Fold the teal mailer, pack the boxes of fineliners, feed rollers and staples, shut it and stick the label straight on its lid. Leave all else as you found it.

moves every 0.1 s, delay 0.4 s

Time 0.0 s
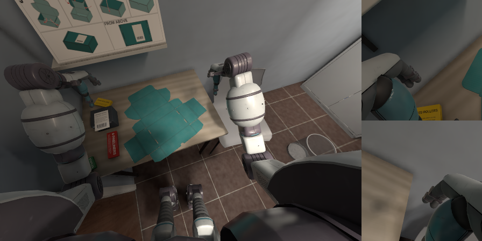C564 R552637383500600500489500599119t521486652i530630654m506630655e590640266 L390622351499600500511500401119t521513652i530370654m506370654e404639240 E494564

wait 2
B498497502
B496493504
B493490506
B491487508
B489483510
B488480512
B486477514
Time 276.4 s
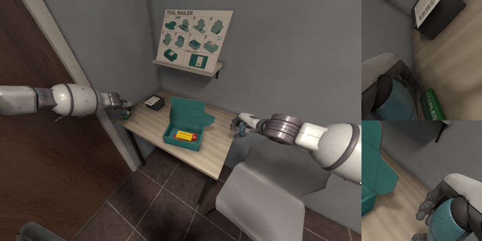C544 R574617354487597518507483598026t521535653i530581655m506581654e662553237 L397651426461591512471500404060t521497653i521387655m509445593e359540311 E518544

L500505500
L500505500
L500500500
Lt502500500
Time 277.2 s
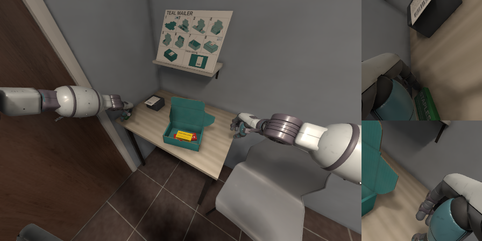C544 R574617354487597518507483598026t521535653i530581655m506581654e661553238 L397654427461591511471499404061t520497653i521387655m509445593e360542312 E518544

Lt500497501
Lt500494500i500504500
Li500505500
hold
Lt501495500i500505500
Lt501495500i500505500
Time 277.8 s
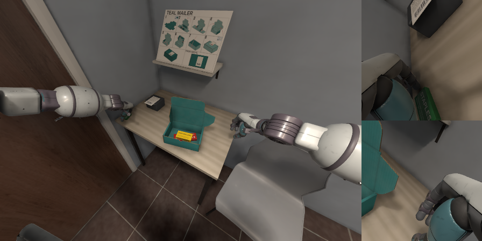C544 R574617354487597518507483598026t521535653i530581655m506581654e662553237 L397654427461591512471499404060t521497653i521387655m509445593e360542312 E518544

Lt501494500i500505500
Lt500495500i500505500
Lt500494500i500505500
Li500505500
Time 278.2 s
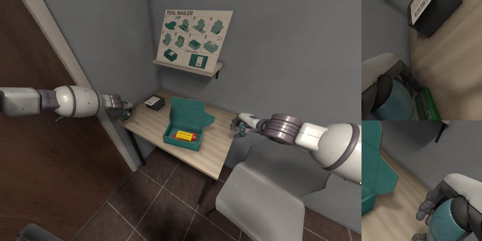C544 R574617354487597518507483598026t521535653i530581655m506581654e662553237 L397654427461591511471499404052t521491653i521393655m509445593e360542312 E518544

Lt501495500i500505500
Lt501498500i500502500
Lt501494500i501505500m500500498
Lt501489500i501510499m500501496
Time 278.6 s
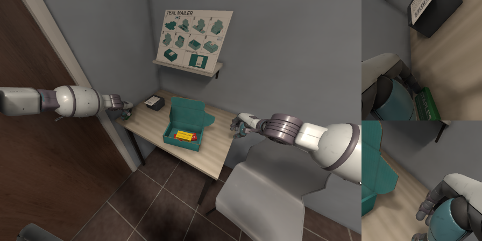C544 R574617354487597518507483598026t521535653i530581655m506581654e662553237 L397654427461591512471499404044t521486653i521399655m509445593e360542312 E518544

Lt501488499i501511499
Lt501487499i501513499m500500496
Lt502487499m500500496
Lt502487499m500500496
Lm500500496
L500500500
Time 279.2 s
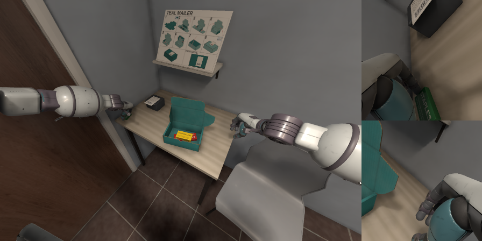C544 R574617354487597518507483598026t521535653i530581655m506581654e662553237 L397654427461591511471499404040t520484653i521401654m509446589e360542312 E518544

L501490498m500500496
L504476496
L510473490t501487499m500500497
L516482483m500499498
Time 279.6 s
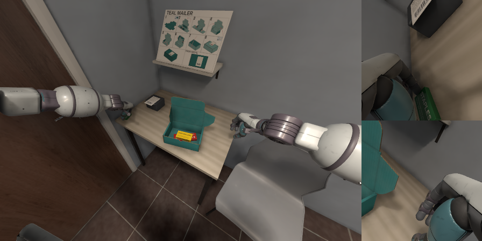C544 R574617354487597518507483598026t521535653i530581655m506581654e662553237 L397654427461591511471499404040t520484653i521402655m509446584e360542312 E518544

L520491479
L522493480e495496494
L522494480e496495495
L521494479e496497495
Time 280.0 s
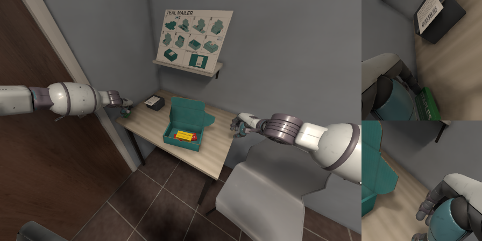C544 R574617354487597518507483598026t521535653i530581655m506581654e662553237 L399646424461591512471500404040t521484653i521401655m509446580e358540309 E518544

L521494479499501500500e497497497
L522494479
L522494479
L522493479
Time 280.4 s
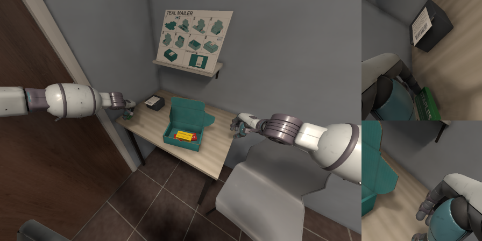C544 R574618355487597518507483598026t521535653i530581655m506581654e662553237 L408643415461591512471500404040t521484653i521401655m509445579e355539306 E518544

L521494478
L521494479
L521494479
L522494479
